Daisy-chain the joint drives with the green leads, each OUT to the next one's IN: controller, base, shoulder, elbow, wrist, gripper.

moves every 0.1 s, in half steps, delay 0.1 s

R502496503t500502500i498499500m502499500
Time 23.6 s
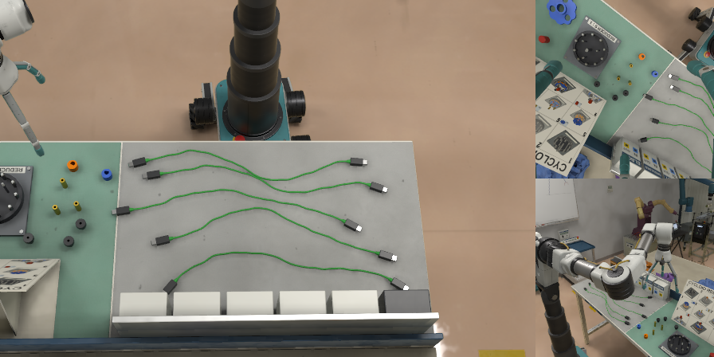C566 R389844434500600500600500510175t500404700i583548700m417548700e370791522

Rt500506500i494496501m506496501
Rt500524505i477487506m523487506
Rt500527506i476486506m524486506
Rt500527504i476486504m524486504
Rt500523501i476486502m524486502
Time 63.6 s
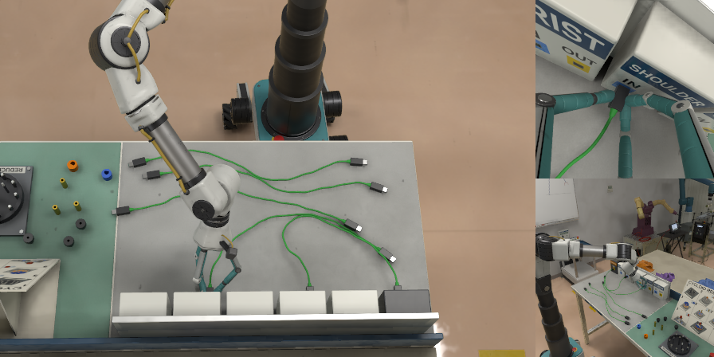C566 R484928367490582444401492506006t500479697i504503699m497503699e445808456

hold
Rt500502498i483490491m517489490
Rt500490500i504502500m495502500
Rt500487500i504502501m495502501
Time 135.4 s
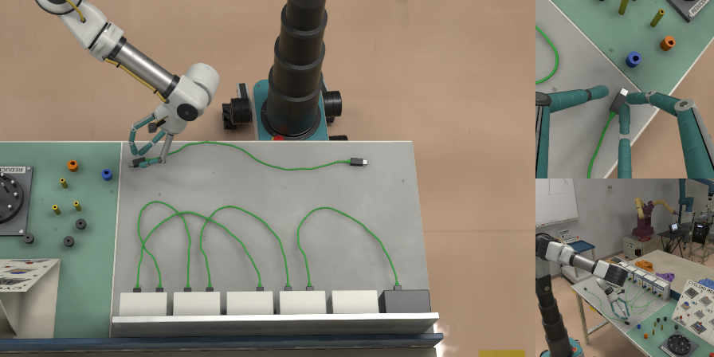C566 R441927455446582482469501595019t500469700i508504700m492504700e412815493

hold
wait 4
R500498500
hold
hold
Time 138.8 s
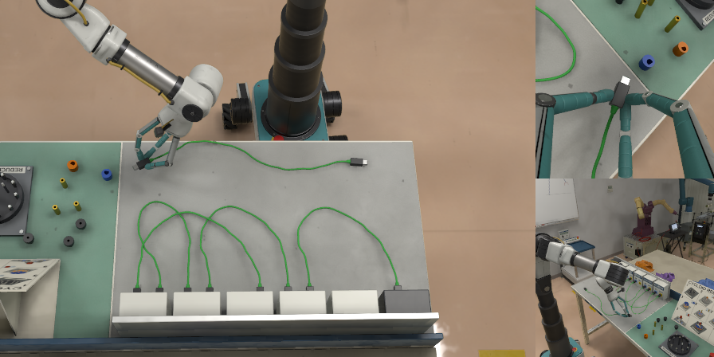C566 R446925450448582476459500591007t500478697i505502700m498502699e413815491

R590434392499446503500
R594448387501444502500
R597464383500442500500e530486450
R599478382498440501500e534488448
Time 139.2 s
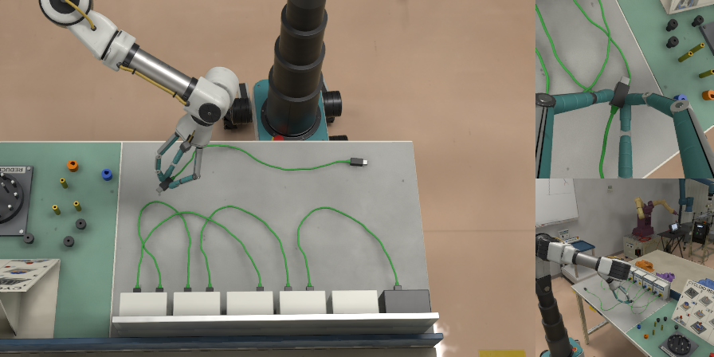C566 R461915431457582463434499575007t500478697i505502700m498502699e417813484

R599492379498440501500
R599504379498440501500
R597514380498442501500
R597526380499442503500t500529490i459477474m537477476
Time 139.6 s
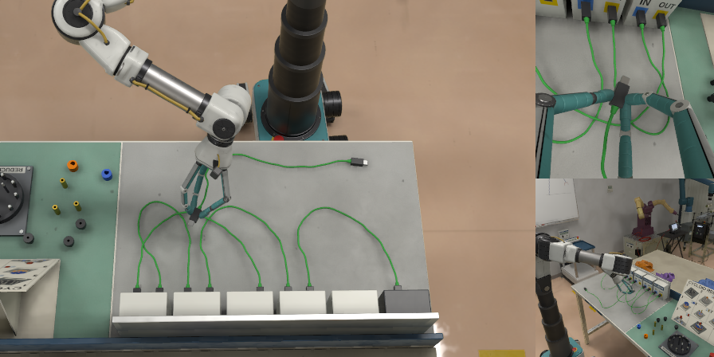C566 R478914410471582450413499549007t500478697i505502700m498502699e424812474

R596536381500444504500t500533487i455475469m541475471e559512444
R587542387499450506500t500537485i451473465m545473467e563516446
R574544392498456504500e562516452
R554538405498468504500e554516462
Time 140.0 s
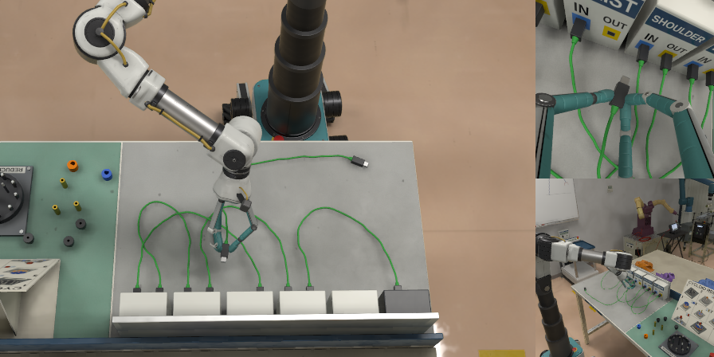C566 R494921390486582444402496520006t500479697i504502700m498502698e435814465

R531530422498478501500e543512471
R516522438
R505516452500492500500t500533487i455475469m542475471
R502512466t500526491i463479477m533479479
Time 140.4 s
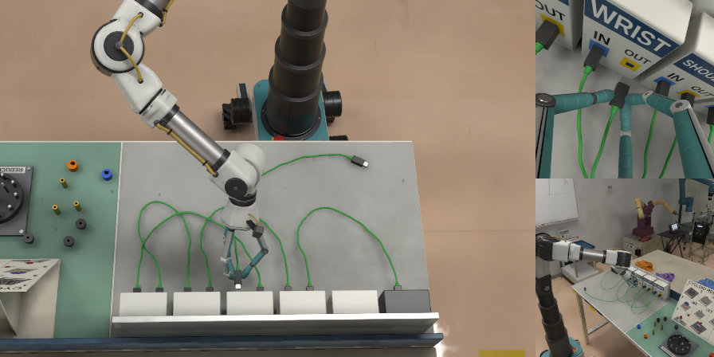C566 R500926377491581443400495508006t500479697i504502700m498502698e443817459

Rt500525492i464480478m532480480
hold
hold
hold
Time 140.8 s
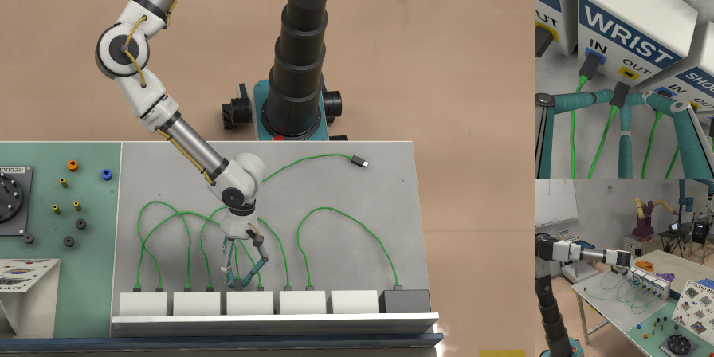C566 R500928373493582443400495506007t500478698i505502700m498502699e446817457

R502496499499504498500
R501498497499506498500
R501498494499506498500
R501498494
R502496492
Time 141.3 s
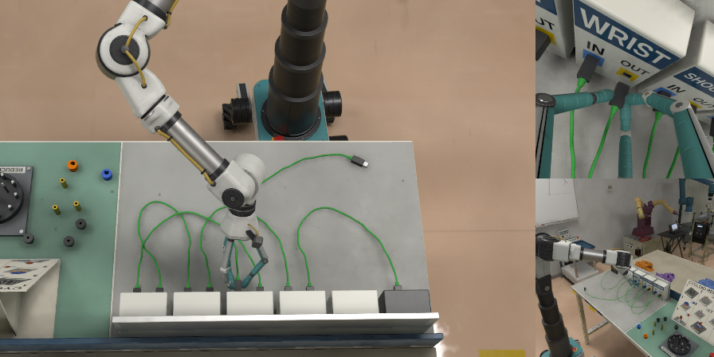C566 R500928372492581442400496509007t500478698i505502700m498502699e446818457

R503496489
R503496482499500503500
R502496477499500506500
R504496476498500508500
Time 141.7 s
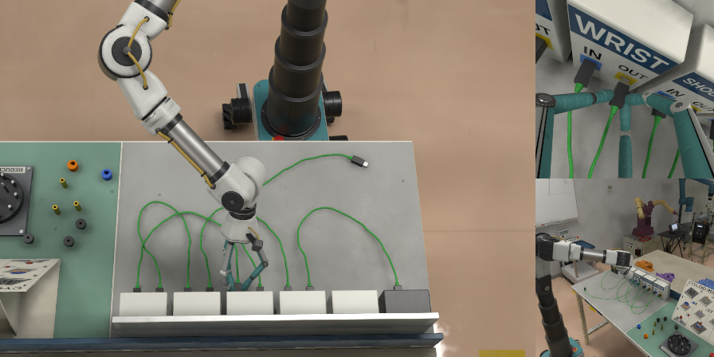C566 R500928371492581443401496509007t500478698i505502700m498502699e447818457

R504496476499500510500t500529489i460477474m537477475
R502494477498500513500t500533487i456475470m542475471
R501494483497500511500t500537485i452473465m546473467
R500496493498500501500
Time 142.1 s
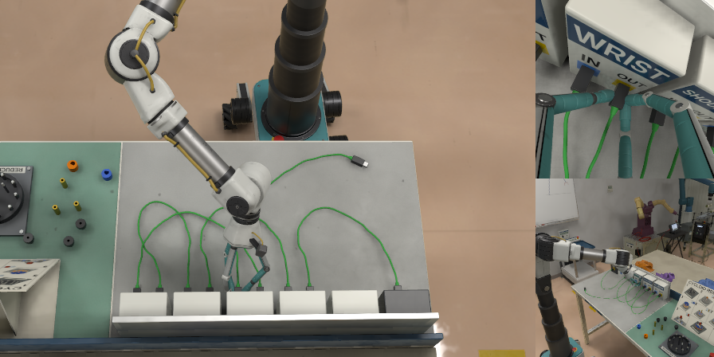C566 R500928368488581443401491509007t500479697i504502700m497503699e451818455

R498496501497502492500
R497496502498502489500t500535486
hold
hold
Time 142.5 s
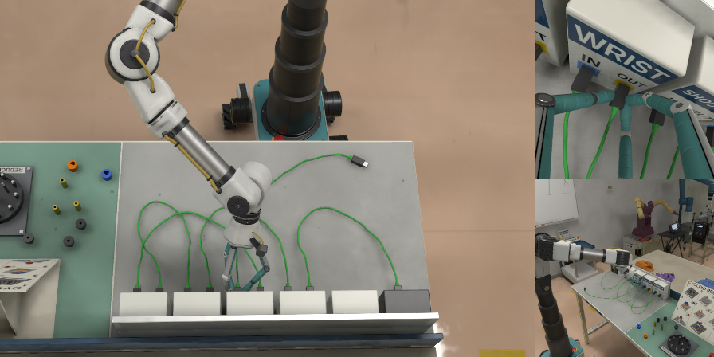C566 R500928368489581442401493509006t500479697i504502700m498503699e450818455

hold
Rt500504498i480489489m517489491
Rt500490500i504502500m495502501
Rt500487500m495502501
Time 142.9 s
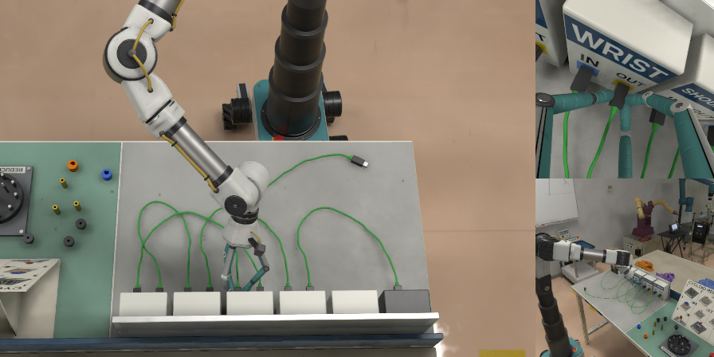C566 R500928368489581442401494510008t500477697i504501699m497502699e449818455

Rt500489500i503503500
Rt500497501
Rt500505501
Rt500507501
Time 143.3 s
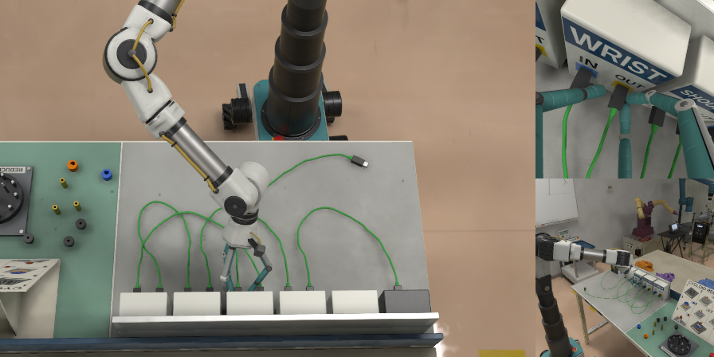C566 R500928367489581442401494510021t500466697i508504699m493505700e449818455

Rt500505500
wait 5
R502498503
hold
hold
R500476512500498500500
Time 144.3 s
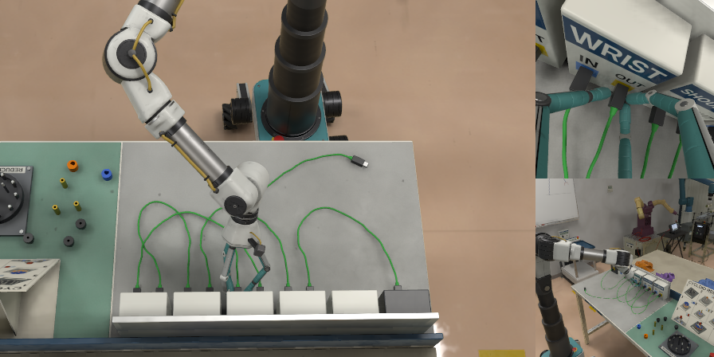C566 R500928368489581442401494510017t500472698i508504699m493505700e449818456

R503456524501494497500
R513438551502484492500
R527434577503472489500
R555448600503462489500t500499501
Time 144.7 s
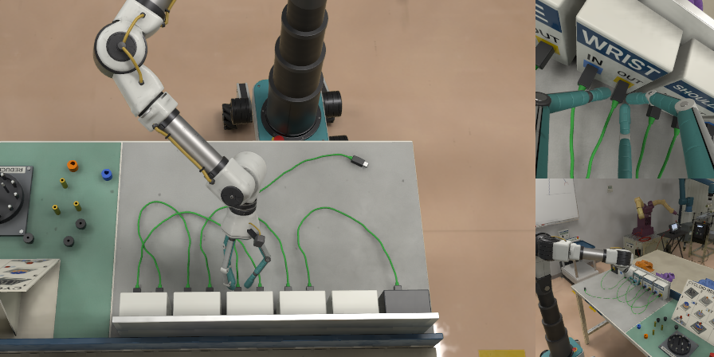C566 R501923371493581442400495506017t500472698i508504699m493505700e445815457

R581468612501456494500t500498501e458476526
R599482617501452497500t500497501
R606488618500452500500t500498501
R607490619500450500500
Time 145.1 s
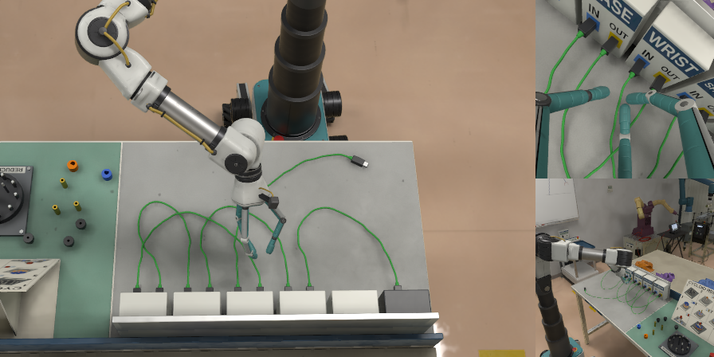C566 R515916390512582443402500480019t500470699i508504699m493505700e437811462

R607490619500450500500
R607490619502450499500e511496491
R608490617502450499500
R608492617500450500500
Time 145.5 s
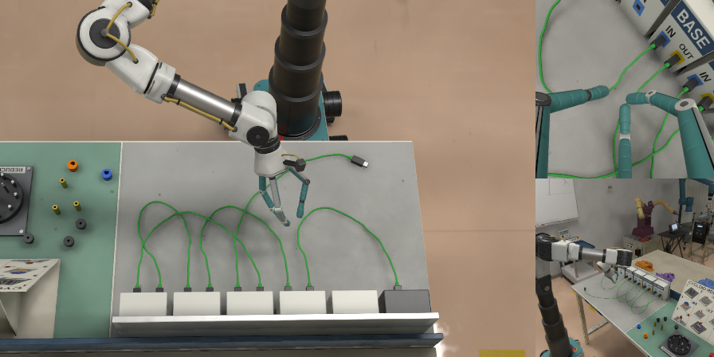C566 R533915410527582449412500453019t500469700i508504699m493505700e437812462

R608496617500452500500
R608504617500452500500e544514473
R606514613500452500500e554518469
R605530611500454500500e563528468
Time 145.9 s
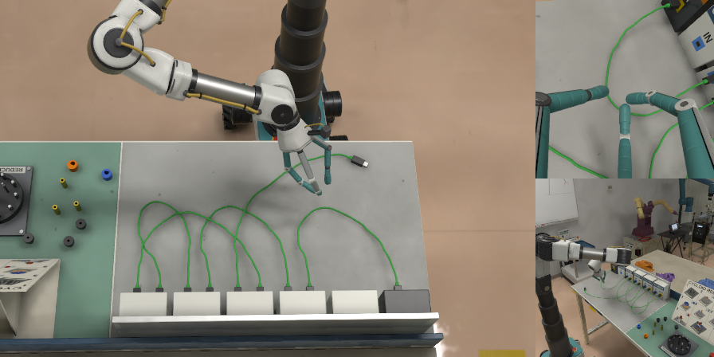C566 R552915429540582458428500431019t500469700i508504699m493505700e443813458

R603546608500456500500
R595554599500460500500
R583556587500466500500
R564546569502474499500
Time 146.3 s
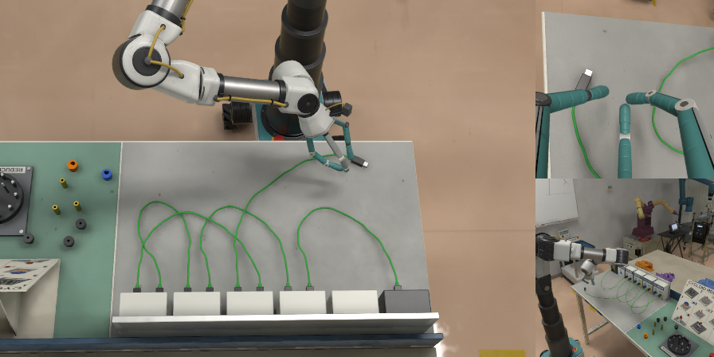C566 R568922447549582469447500415019t500469700i508504699m493505700e455819453

R545534550502480499500
R528518530
hold
R506502506
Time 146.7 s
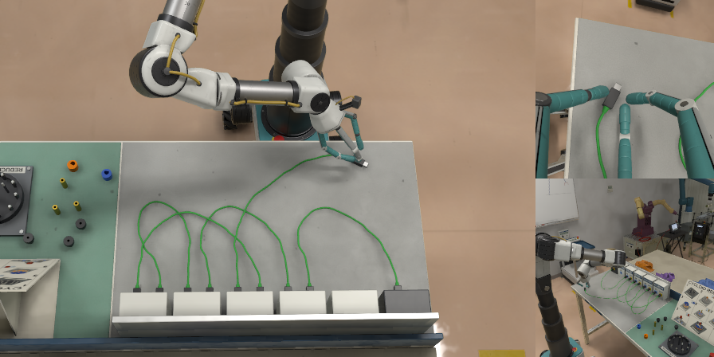C566 R576928455552582475456500410019t500469700i508504699m493505700e463825451

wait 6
R501500502
hold
hold
R502514503498502501500
R502528503e509518504
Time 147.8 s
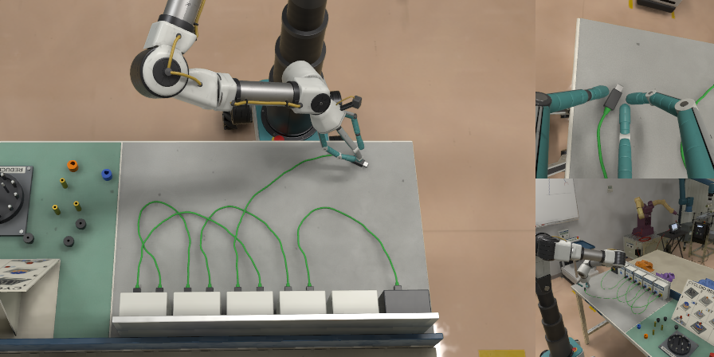C566 R576928455552582475457501410019t500469700i508504699m493505700e463826451

R505538504499504503500
R504540502
R504536502
R502530503
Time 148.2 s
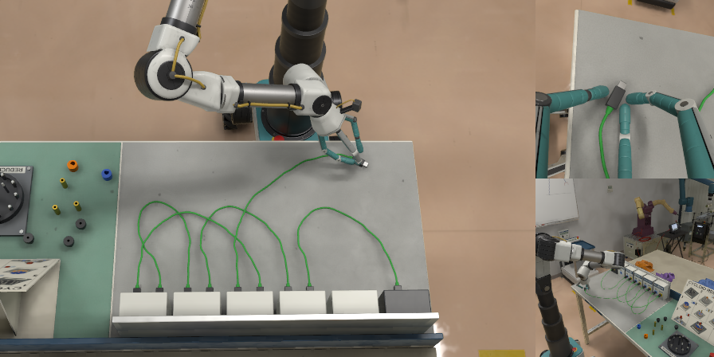C566 R576933455551582474455500411019t500469700i508504699m493505700e465829452

hold
R501508502
hold
Rm497500501
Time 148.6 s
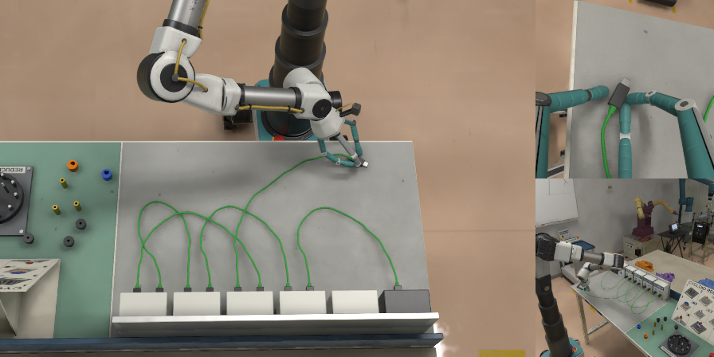C566 R576938455551582474455500411019t500469700i508504699m494504699e466832453

Rm495500501
Rm494501501
Rt500505500i496498500m503498501
Rm503498501
Rt500505500i496498500
Rt500505500i496498500m502498500
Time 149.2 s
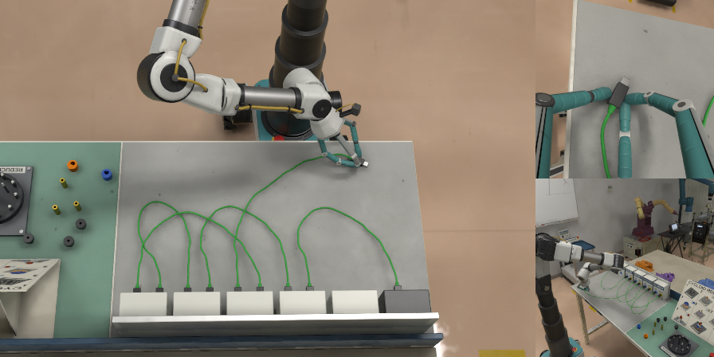C566 R576938455551582474455500411013t500473700i506503700m496503700e466832453

Rt500501500i498499499m501499500
Rt500515495i480489490m519489490
R501490502t500529488i463479477m536479477
R501470502t500531488i461478476m538478476
R500444488500508500500t500526491i465480479m534480479
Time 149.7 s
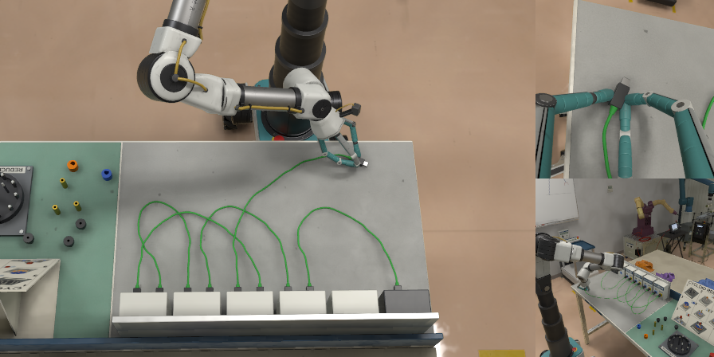C566 R576938455551582474455500411008t500478698i505502699m498502699e466832453

R497424464500520500500
R494414433500534500500e480458491
R488412406500546500500e486462492
R486420386500556500500e495468492
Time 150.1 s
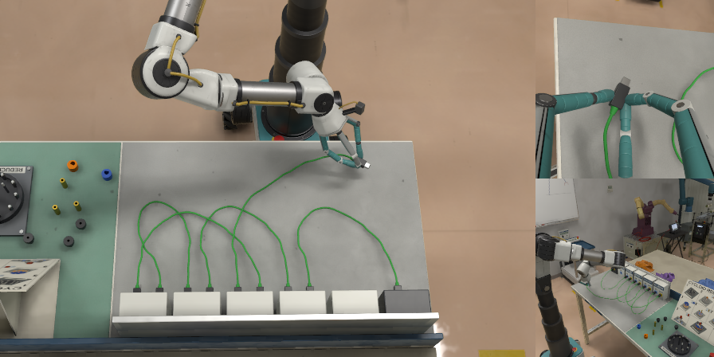C566 R575925448547582468444500417007t500479698i505502699m498503699e464827452

R484436373500564500500e506482491
R485454366497568499500e520494490
R483474360498570501500e533504489
R484492357498570501500e548514489
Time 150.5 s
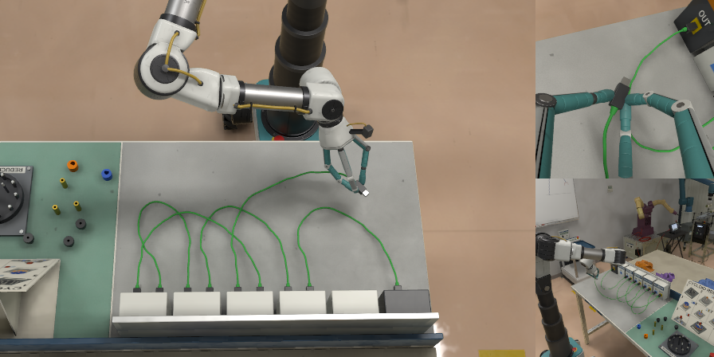C566 R572916429535582456422500438007t500479698i505502699m498503699e465823450

R486508356498570501500e561520488
R485524359497570502500t500527490i463479477m536478477
R486536360496566505500t500531488i458476473m540476473
R488542371497558507500t500535486i454474469m544473469
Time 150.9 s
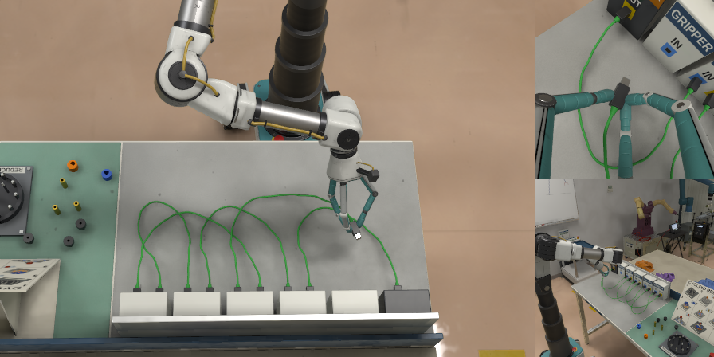C566 R567918401512582444402499478007t500479698i505502699m498503699e474826448

R490542386497546507500t500536485i453473467m546472467
R493536405496532505500i453473466
R497528427497518502500t500536485
R500520443498510501500
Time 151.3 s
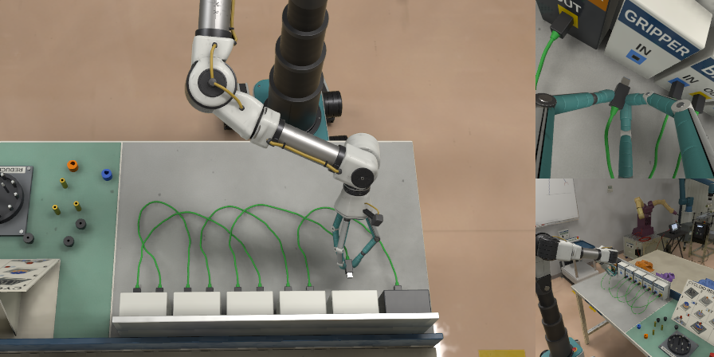C566 R565925382494582443400495504007t500479697i505502699m499503699e488830447

R500516455t500533487i456475470m542474470
R503510467t500525491i464480478m534479478
Rt500525492i465480479m533479480
R500500493497500499500
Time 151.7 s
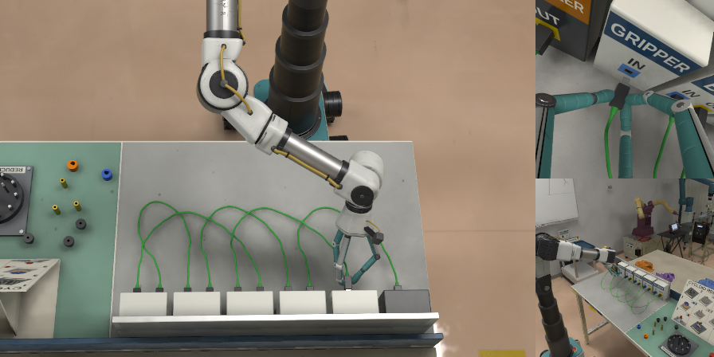C566 R564928374492582443400495507007t500479697i505502699m498503699e494832448

Rm533479479
hold
hold
R503498501499500498500
R502498496501500497500
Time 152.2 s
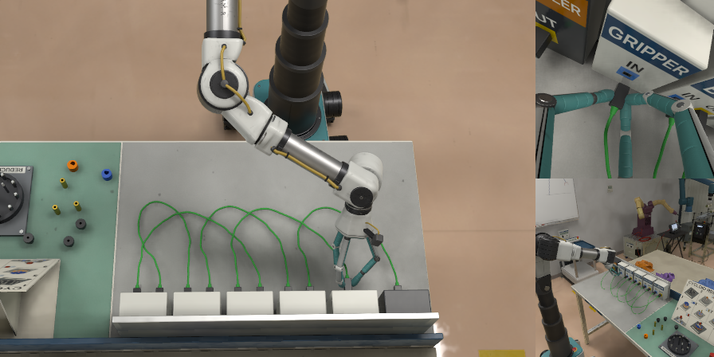C566 R564928374492581442400495507007t500479698i505502699m498503699e494832448

R501498494
R502498492
R502498492
R503498489
